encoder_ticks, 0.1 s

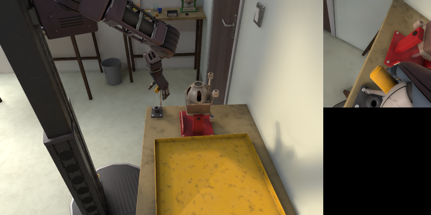R joints 55 1 -119 74 48 -62 135, 351 79 110, -34 30 -89, 71 -54 -45, 72, tips 13 -3 105, 18 82 106, 3 82 105, -10 82 102, -24 83 89. Torso joints 906. Base. Camera 53 -822 767, 26 74 -62, 93 -36 -4
2672,2058,694,2885,2596,1340,3583,72,13,-3,105,18,82,106,3,82,105,-10,82,102,-24,83,89,906,0,0,2048

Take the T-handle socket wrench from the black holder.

2647,2062,724,2876,2571,1325,3567,72,13,-3,105,18,82,106,3,83,105,-10,82,102,-24,83,89,906,0,0,2048
